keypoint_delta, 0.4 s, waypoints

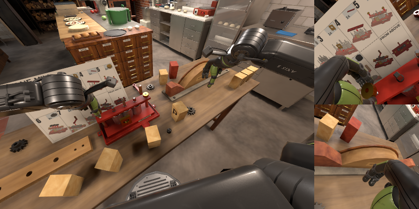R 247 311 428, 0 100 0, 3 0 100, 56, tips 15 11 124, 24 83 126, 6 82 125, -10 40 66, -21 39 59. L -252 352 266, -1 100 0, 57 0 -82, 22, tips 15 -28 124, 24 -64 125, 6 -65 125, -10 -43 56, -22 -42 51. Base. Camera 1315, 0 76 66, 100 0 0

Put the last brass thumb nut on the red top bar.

R500500500500500504500500495t500500500i500500500m500500500r500500499l499500500 L495508504489500510505500486t502483495i498510497m500509497r500500500l501501501 B500500500
